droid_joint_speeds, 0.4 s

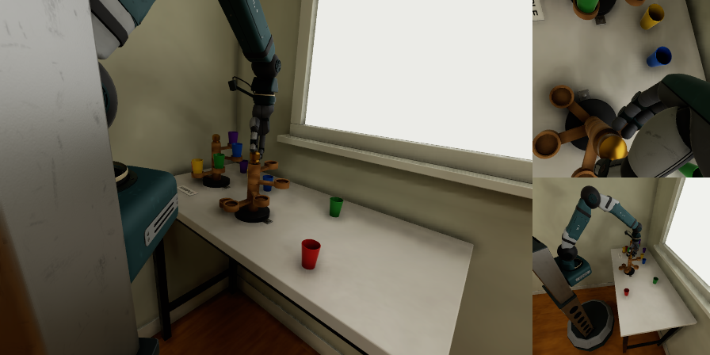R joints 28 30 99 51 -18, 474 -212 197, -59 10 -80, 79 -14 -60, 36, tips 15 21 124, 21 72 125, 4 72 125. Torso joints 667. Base. Camera -238 -230 367, 94 -3 -33, -1 -100 6

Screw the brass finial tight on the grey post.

[-0.16, -0.10, 0.17, -0.07, -2.04, 0.62, 0.000, 0.000, 0.000, 0.000, 0.000, 0.000, 0.000, 0.000, 0.000, 0.000, 0.000, 0.000, 0.000]
